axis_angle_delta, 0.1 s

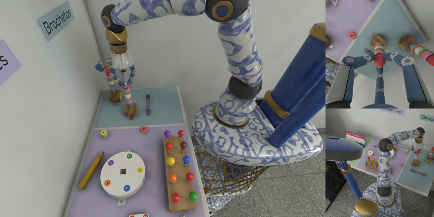R 524 -98 182, 3 -2 -100, 23 -97 3, 24, tips 0 -21 146, 18 10 146, -17 10 146. Base. Camera 398 449 576, -5 -70 -71, -100 6 0

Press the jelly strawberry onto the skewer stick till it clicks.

position: 0.1 -0.1 0.1; rotation: -0.72 -0.70 0.00 1.6; gripper: 0.9; thumb: 0.0 0.4 -0.1; index: -0.5 -0.4 -0.3; middle: 0.5 -0.3 -0.2
base: 0.0 0.0 0.0
